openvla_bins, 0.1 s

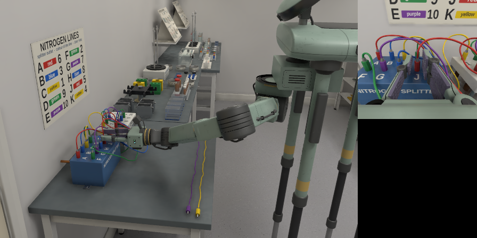R -277 67 1267, -99 -1 13, 13 -38 92, 22. Base. Camera 1443, 1 -92 -38

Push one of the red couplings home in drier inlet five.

137 125 126 128 128 128 47 128 128 128
